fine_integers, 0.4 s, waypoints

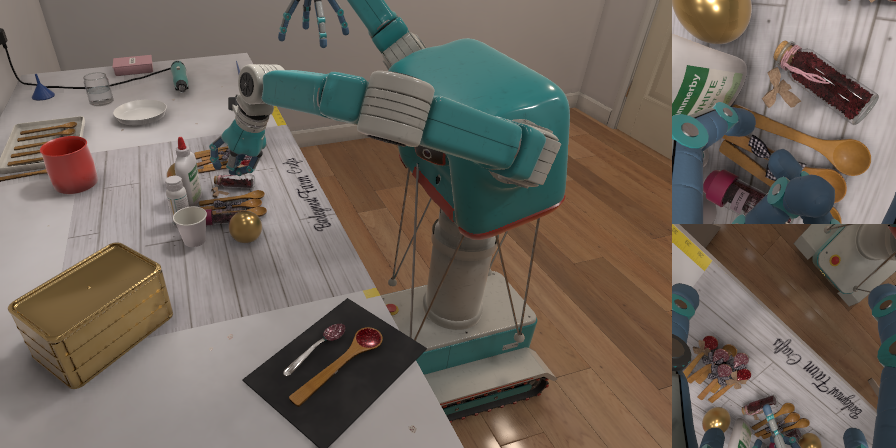R 352 -180 269, 0 0 -100, 0 100 0, 126, tips 0 -73 123, 72 0 123, 0 72 123, -72 0 123. L 583 19 67, 33 -24 -91, -58 -82 1, 71, tips 0 102 102, 33 0 123, 0 18 80, 3 0 115. Camera 656 960 599, -24 -78 -58, -95 30 0
35193,-18033,26946,-3,31408,27,12610,0,-7256,12322,7236,0,12328,0,7238,12328,-7237,0,12328,58350,1907,6665,28129,-8921,5927,7147,0,10244,10197,3289,0,12282,0,1758,8027,338,0,11487

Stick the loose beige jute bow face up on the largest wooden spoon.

35194,-18031,26945,-2,31408,26,12610,0,-7253,12323,7235,0,12329,0,7235,12329,-7235,0,12329,59085,1125,4909,28420,-8242,5975,7186,0,10236,10243,3304,0,12278,0,1724,7916,261,0,11518
